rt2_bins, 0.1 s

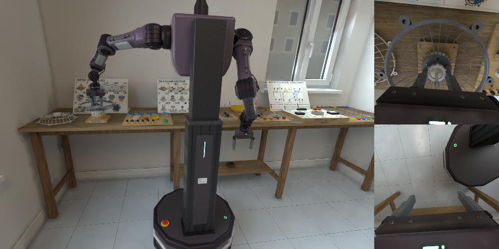R 119 -336 642, 0 0 -100, 0 100 0, 110. L 443 640 855, 0 0 -100, -2 -100 0, 45. Base. Camera -989 222 1184, 94 -15 -31, -15 -99 3

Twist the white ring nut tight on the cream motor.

0 128 128 128 128 128 128 0 128 128 128 128 128 87 173 128 128 128
